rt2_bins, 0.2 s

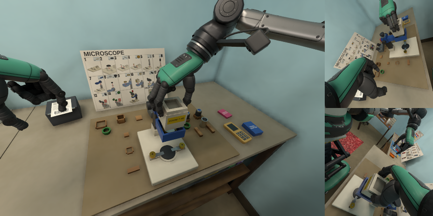R 426 -121 243, 1 -1 -100, -10 99 -2, 54, tips 15 12 125, 24 81 125, 6 81 125, -10 42 56, -22 42 51. L 430 162 262, 0 1 -100, -66 75 0, 34, tips 15 -13 124, 15 -80 126, 6 -44 74, -10 -40 66, -21 -39 59. Base. Head -14 26. Camera 183 -22 440, 76 -22 -61, -24 -97 5

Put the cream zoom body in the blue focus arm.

0 128 129 127 128 128 128 151 128 128 128 128 128 128 128 128 128 128 128 128 128 128 128 128 128 128 128 128 128 164 128 128 128 128 128 128 128 128 128 128 128 128 128 128 128 128 128 128 128 128
